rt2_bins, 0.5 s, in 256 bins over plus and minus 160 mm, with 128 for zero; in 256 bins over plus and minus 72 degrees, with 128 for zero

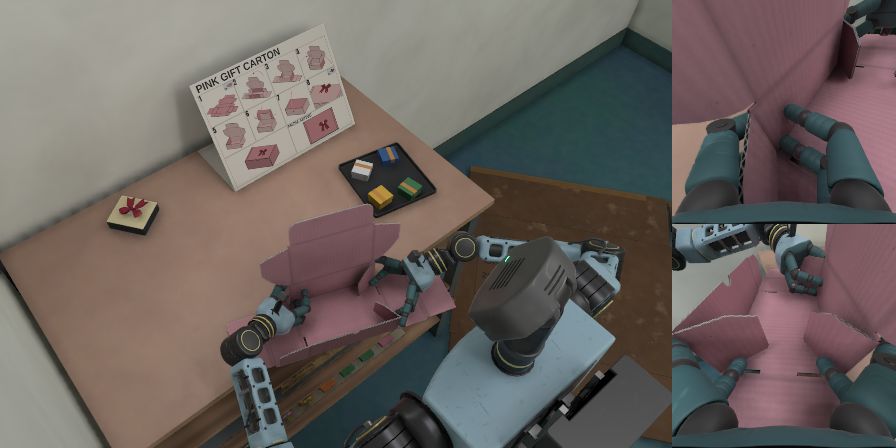R 398 -57 836, 25 89 -38, 96 -27 0, 112, tips 18 -96 111, 19 95 112, -19 45 129, -19 -51 128. L 516 89 827, 30 -87 -40, -95 -25 -17, 3, tips 19 7 127, 19 -12 128, -19 -13 129, -19 3 124. Base. Camera -102 502 2072, 46 -39 -79, -63 -78 2

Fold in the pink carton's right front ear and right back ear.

0 134 126 128 128 128 132 0 128 128 128 128 128 128 128 124 129 128 131 129 128 128 128 128 128 135 255 128 128 128 128 128 128 128 128 128 128 128 128 128 128 128
